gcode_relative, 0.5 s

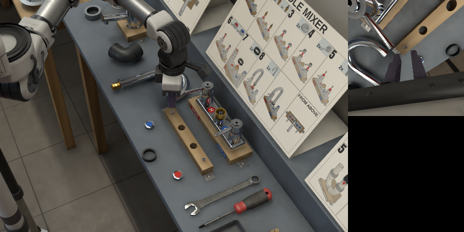R 613 -90 89, -1 1 -100, -50 -87 0, 22. Base. Camera 214 -896 1108, 29 57 -77, 90 -45 0

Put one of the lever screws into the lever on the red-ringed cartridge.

G91 G1 X1.7 Y-0.6 Z-36.9 A-0.2 B-0.5 C0.0 S21.6
